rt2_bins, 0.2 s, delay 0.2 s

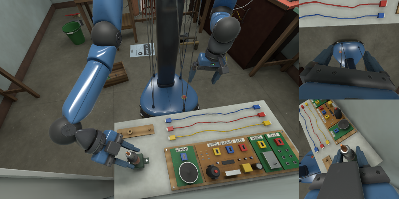R 671 -267 147, 28 65 -71, 92 -39 0, 43. L 379 62 146, 7 -11 -99, -20 -98 9, 94. Base. Camera 750 -183 637, -52 0 -85, 10 99 -7

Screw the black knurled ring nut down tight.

0 128 128 128 128 128 128 188 128 128 128 128 128 128 0 128 128 128
